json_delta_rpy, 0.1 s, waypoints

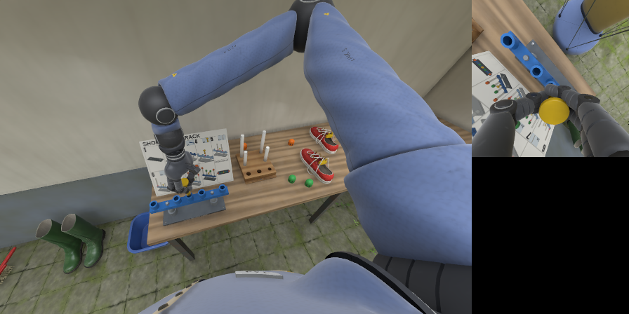R 508 125 209, -2 4 -100, -78 63 4, 0, tips 0 -13 174, 15 -1 174, -15 16 178. Base. Head -10 47. Camera 135 -15 763, 66 -11 -74, -17 -99 0

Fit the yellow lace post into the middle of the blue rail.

{"arm": {"position": {"x": 0.8, "y": -0.7, "z": -11.4}, "rotation": {"roll": 3.2, "pitch": -3.3, "yaw": -0.1}, "thumb": {"thumb_x": 0.0, "thumb_y": 26.0, "thumb_z": -15.0}, "index": {"index_x": 0.0, "index_y": 4.0, "index_z": 3.0}, "middle": {"middle_x": 0.0, "middle_y": -35.0, "middle_z": -20.0}}, "base": {"forward": 0.0, "left": -0.1, "turn_left": 0.0}, "head": {"pan": 0.7, "tilt": -0.6}}
